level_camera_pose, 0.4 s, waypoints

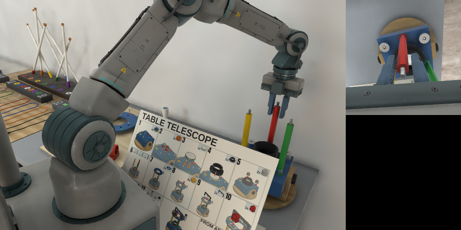R 337 375 764, 0 100 0, 76 0 -65, 27. Base. Camera 619, 0 45 89, 100 -1 0
R584594441500600500576500435027 B500500500

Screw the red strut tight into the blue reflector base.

R584594441500600500579500439027
